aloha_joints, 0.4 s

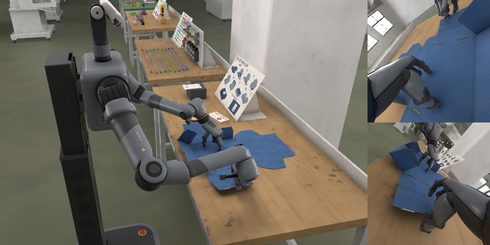R joints 12 52 -16 91 100 -66 -70, 524 -278 33, 8 22 -97, 28 93 24, 29, tips 17 15 108, 27 77 109, 6 44 75, -13 40 67. L joints 23 34 -50 105 30 -55 14, 525 29 18, 1 -2 -100, -72 70 -2, 50, tips 15 2 123, 27 -85 125, 6 -44 69, -13 -41 61. Torso joints 694. Base. Camera 44 -1319 907, 21 86 -46, 97 -24 -1
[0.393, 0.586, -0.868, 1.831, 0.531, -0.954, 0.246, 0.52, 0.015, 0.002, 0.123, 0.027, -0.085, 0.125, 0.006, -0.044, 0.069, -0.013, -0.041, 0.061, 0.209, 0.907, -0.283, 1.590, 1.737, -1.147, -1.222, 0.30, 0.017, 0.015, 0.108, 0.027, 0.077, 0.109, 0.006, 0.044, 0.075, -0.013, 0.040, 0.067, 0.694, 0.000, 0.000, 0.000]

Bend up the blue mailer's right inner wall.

[0.381, 0.582, -0.873, 1.806, 0.523, -0.922, 0.238, 0.36, 0.017, -0.004, 0.124, 0.027, -0.086, 0.125, 0.006, -0.044, 0.068, -0.013, -0.041, 0.061, 0.246, 0.952, -0.337, 1.731, 1.632, -1.133, -1.018, 0.28, 0.018, 0.016, 0.107, 0.027, 0.077, 0.110, 0.006, 0.044, 0.075, -0.013, 0.040, 0.067, 0.693, 0.000, 0.000, 0.000]
